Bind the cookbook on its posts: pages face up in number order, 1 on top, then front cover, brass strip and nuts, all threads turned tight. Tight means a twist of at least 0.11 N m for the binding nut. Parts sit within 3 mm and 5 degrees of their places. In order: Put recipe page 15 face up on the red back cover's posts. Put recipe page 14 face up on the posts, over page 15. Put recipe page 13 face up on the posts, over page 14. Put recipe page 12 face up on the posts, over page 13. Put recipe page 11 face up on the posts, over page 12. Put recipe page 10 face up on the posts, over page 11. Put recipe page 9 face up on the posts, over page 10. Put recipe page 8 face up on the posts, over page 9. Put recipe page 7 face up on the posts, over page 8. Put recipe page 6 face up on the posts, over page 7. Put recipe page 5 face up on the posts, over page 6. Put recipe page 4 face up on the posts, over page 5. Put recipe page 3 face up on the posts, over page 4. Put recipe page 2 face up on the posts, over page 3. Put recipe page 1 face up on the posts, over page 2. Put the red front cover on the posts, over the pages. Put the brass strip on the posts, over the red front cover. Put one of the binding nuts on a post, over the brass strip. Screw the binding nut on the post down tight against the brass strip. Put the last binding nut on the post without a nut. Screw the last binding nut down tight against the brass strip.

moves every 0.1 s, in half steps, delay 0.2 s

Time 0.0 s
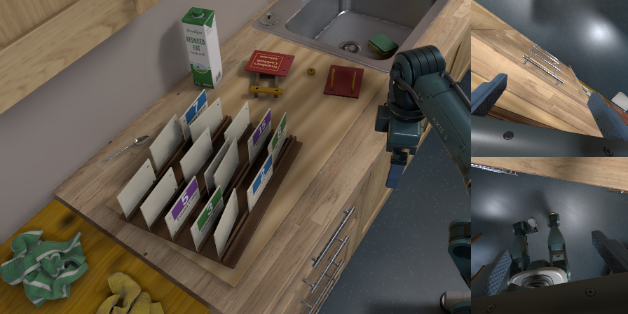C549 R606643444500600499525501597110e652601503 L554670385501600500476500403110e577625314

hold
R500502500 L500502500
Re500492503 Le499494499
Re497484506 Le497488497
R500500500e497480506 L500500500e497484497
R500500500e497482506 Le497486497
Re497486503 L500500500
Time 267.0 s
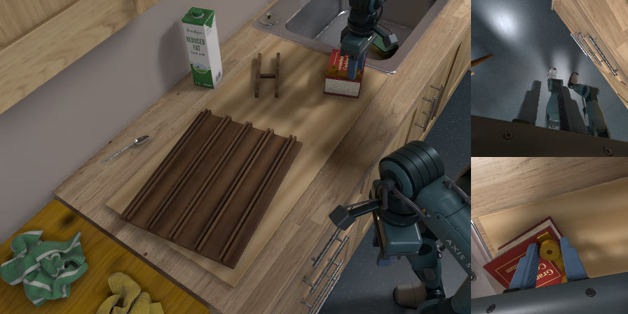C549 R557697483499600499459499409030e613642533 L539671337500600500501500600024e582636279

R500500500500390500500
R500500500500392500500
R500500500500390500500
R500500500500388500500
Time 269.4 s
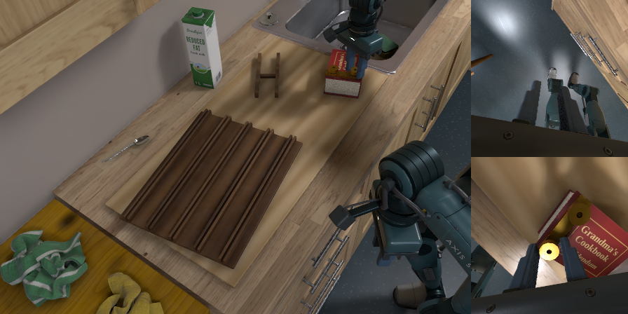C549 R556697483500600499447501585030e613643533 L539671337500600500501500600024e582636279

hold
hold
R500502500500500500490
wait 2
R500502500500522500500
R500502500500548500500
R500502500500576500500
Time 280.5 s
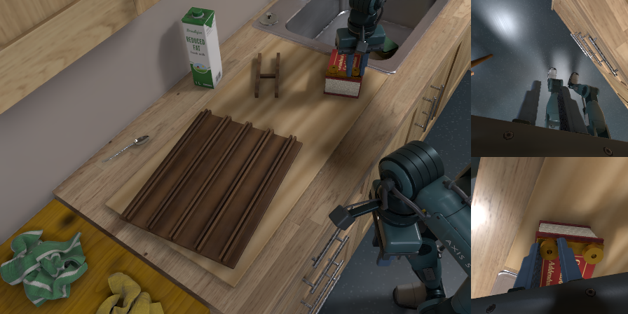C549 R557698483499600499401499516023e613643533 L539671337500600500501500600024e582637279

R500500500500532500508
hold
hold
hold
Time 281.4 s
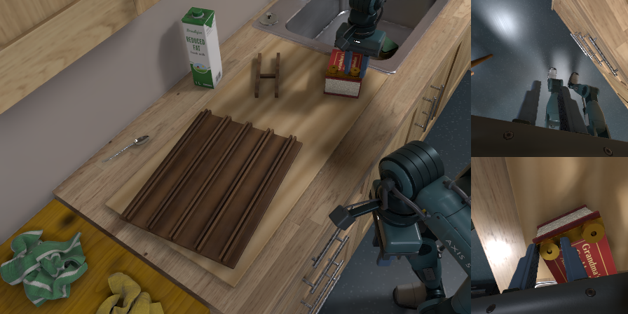C549 R557698483499600499409500541031e613643533 L539671337500600500501500600024e582637279

R500500500500394500500
R500500500500390500500
R500500500500390500500
R500500500500390500500
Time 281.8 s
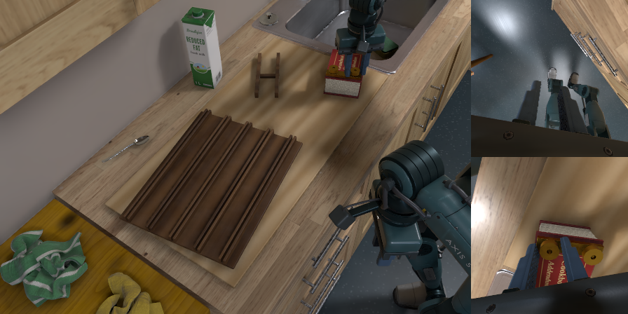C549 R557698483499600499402499482031e613642533 L539671337500600500501500600024e582636279

R500500500500390500500
R500500500500390500500
R500500500501390501500
R500500500501390501500
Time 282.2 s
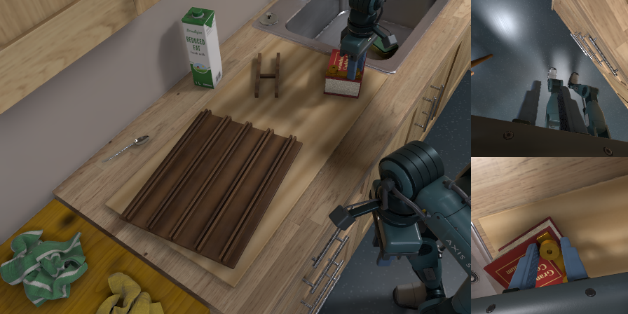C549 R557698483500600499456499410031e613643533 L539671337500600500501500600024e582636279

R500500500500390500500
R500500500500390500500
R500500500500390500500e500494503
R500500500500390500500
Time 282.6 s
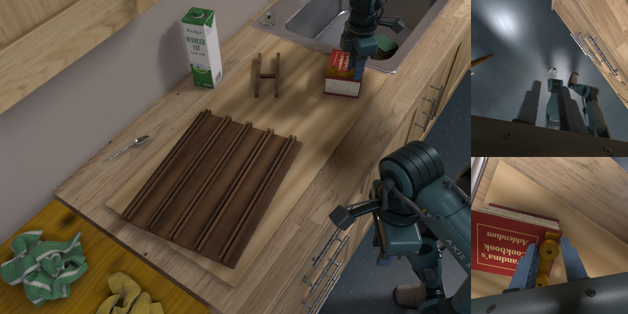C549 R557698483499600500527500404031e613643533 L539671337500600500501500600024e582636279

R500498500500390500500
R501500501501392499500
R500500500500390500500
R499500499500390500500
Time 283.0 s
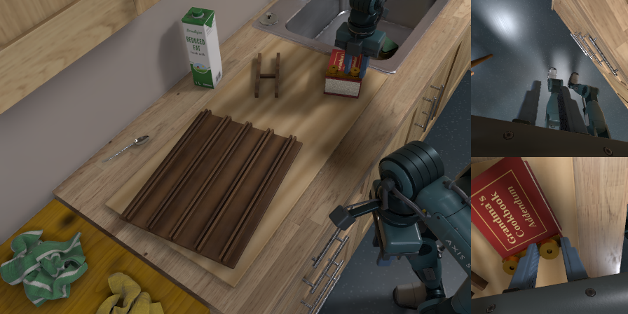C549 R557698483499600499590500456031e613642533 L539671337500600500501500600024e582637279

R500500500500390500500
R500500500500390500500
R500500500500392500500
R500500500500398500500
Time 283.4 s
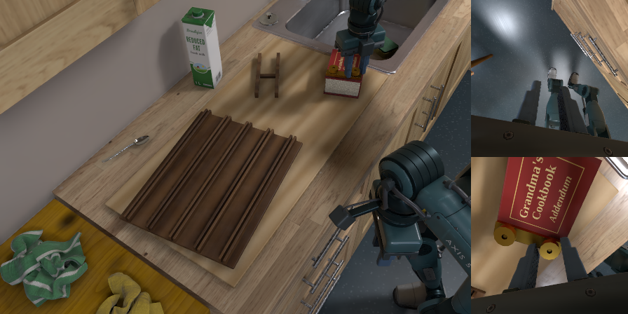C549 R557698483499600499593501537031e613643533 L539671337500600500501500600024e582636279

R500500500500418500500
R500500500500446500500
R500500500501472501500
hold
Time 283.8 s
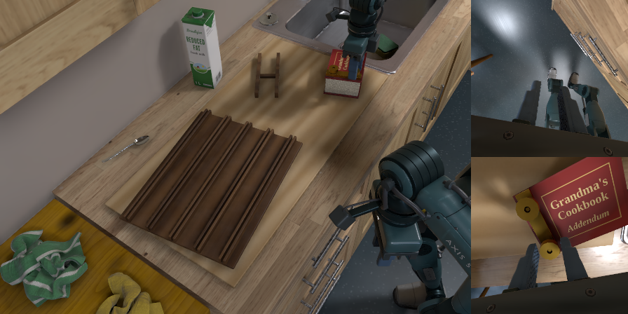C549 R557698483499600499544501590031e613643533 L539671337500600500501500600024e582636279

hold
R500502500499500499487
hold
hold
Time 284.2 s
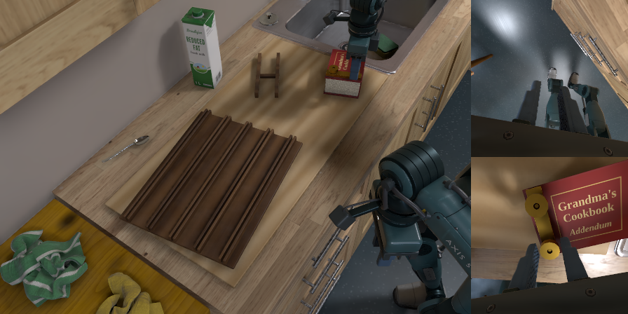C549 R557698483499600499532501595031e613643533 L539671337500600500501500600024e582637279

hold
hold
R500502500500500500492
hold
hold
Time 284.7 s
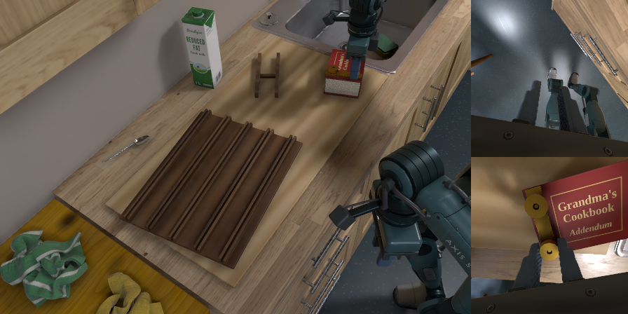C549 R557698483499600499532501595023e613643533 L539671337500600500501500600024e582636279

R500500500500518500500
R500500500500542500500
R500500500500570500500e499494501
R500500500500592500500
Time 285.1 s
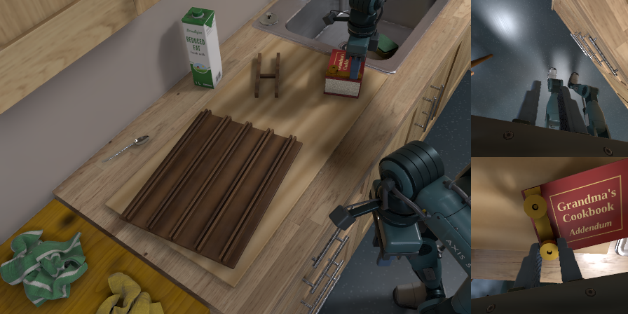C549 R557698483499600499541501591023e613643533 L539671337500600500501500600024e582637279

R500500500500604500500
R500500500500610500500
R500500500500610500500
R500500500500610500500
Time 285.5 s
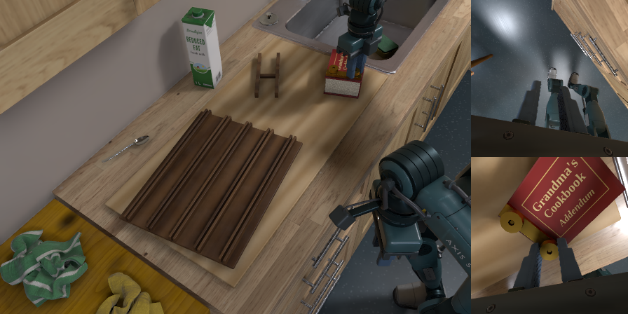C549 R557698483499600499590501543023e613643533 L539671337500600500501500600024e582636279

R500500500500608500500
R500500500500610500500
R500500500499612501500
R500500500499610501500
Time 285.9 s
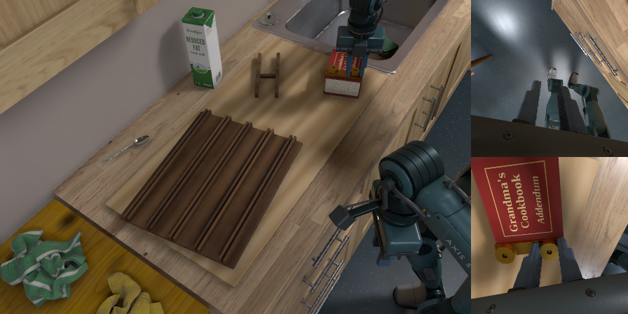C549 R557698483499600500596500472023e613643533 L539671337500600500501500600024e582636279

R500500500500610500500
R500500500500610500500e499494501
R500500500500608500500
R500500500500602500500
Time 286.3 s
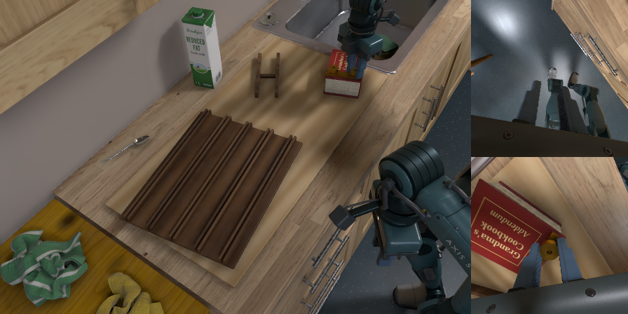C549 R557698483499600500543500410023e613643533 L539671337500600500501500600024e582636279

R500500500499580501500
R500500500500552500500
R500500500500526500500
hold
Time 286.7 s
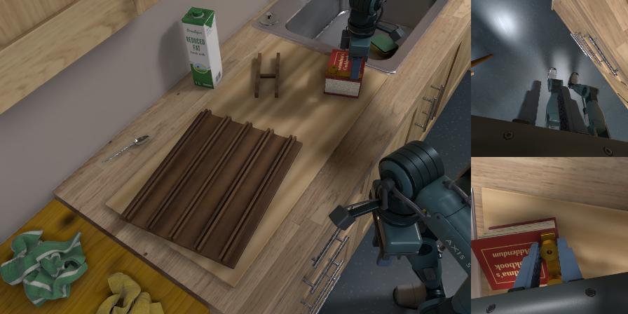C549 R557698483499600499468499405023e613643533 L539671337500600500501500600024e582636279

hold
R500500500500544500490
R500500500500582500500
R500500500500560500500
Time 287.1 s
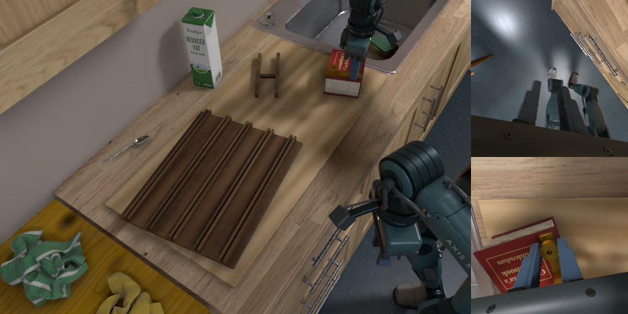C549 R557698483499600500457499410023e613643533 L539671337500600500501500600024e582636279

R500500500500522500500
hold
hold
hold
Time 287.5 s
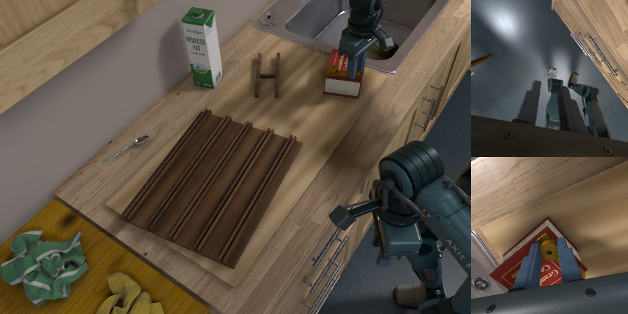C549 R557698483499600500429499430022e613643533 L539671337500600500501500600024e582636279

hold
R500500500500516500500
R500500500499528501500
R500500500500520500500
R500500500500508500500
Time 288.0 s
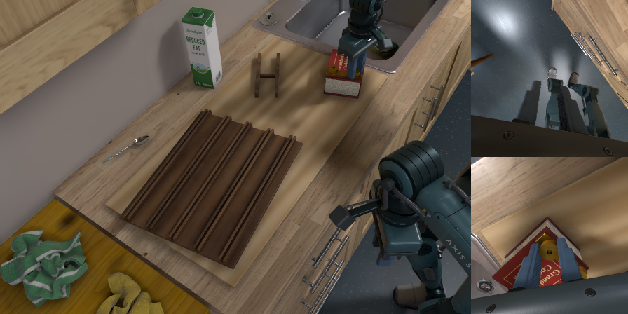C549 R557698483499600500422499438022e613643533 L539671337500600500501500600024e582636279

hold
hold
R500500500500502500514
hold
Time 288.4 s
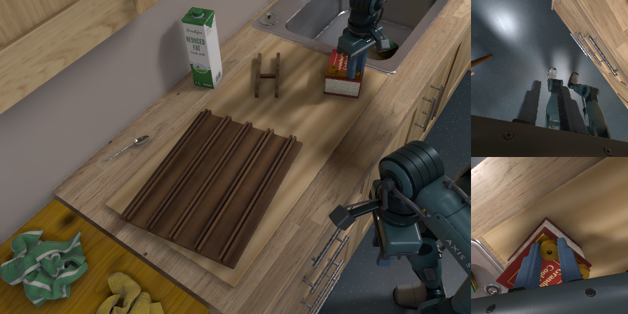C549 R557698483499600500420499440022e613643533 L539671337500600500501500600024e582636279

hold
hold
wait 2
R500490500e500512500 Le497510503
R500476503
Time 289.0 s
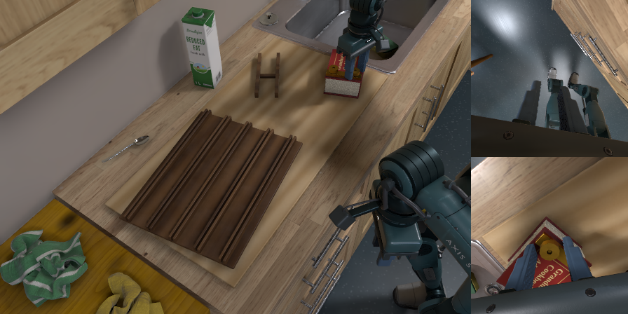C549 R557698483499600500420499440036e613643533 L539671337500600500501500600024e582636279

R500450508
R501430517
R501426531
R501426545
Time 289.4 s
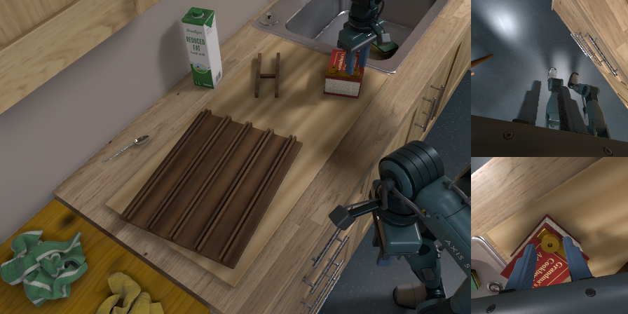C549 R556692483499600500420499440036e613644533 L539671337500600500501500600024e582638279

R502434551499500499500
R501446548
R500462535
R499478521
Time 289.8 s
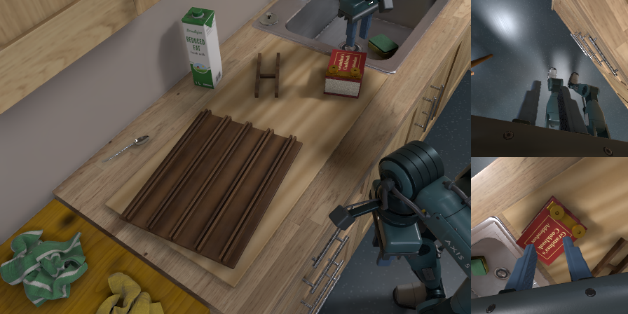C549 R557675494499600499420499440036e618640534 L539671337500600500501500600024e582638279

R499490510
hold
R500500500
hold
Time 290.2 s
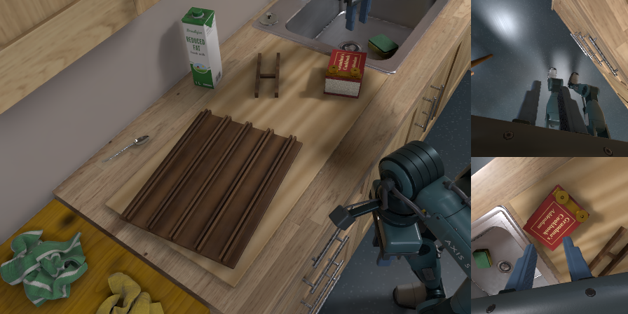C549 R557670498499600499420499440036e619640534 L539671337500600500501500600024e582638279

hold
hold
hold
hold
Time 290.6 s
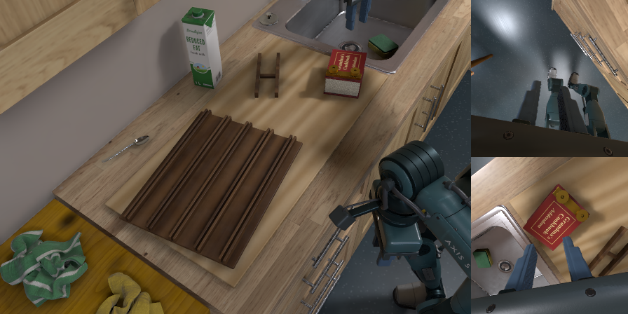C549 R557670498499600499420499440036e618640534 L539671337500600500501500600024e582638279

hold
hold
hold
hold
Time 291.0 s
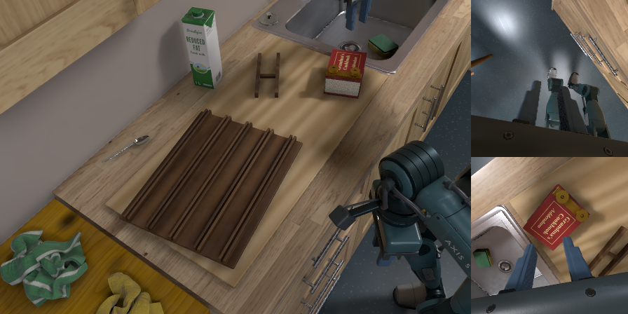C549 R557670498499600499420499440036e618640534 L539671337500600500501500600024e582638279

done
